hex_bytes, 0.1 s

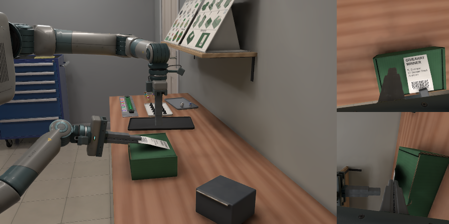R -111 389 1029, 93 21 31, -20 98 -4, 0. L -39 357 1125, -1 100 0, 17 0 -99, 0. Base. Camera 1298, 0 27 96, 100 1 0

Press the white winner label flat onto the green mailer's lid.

8018327FD800800800FFF7FA8BC83A800800800FFF800800800
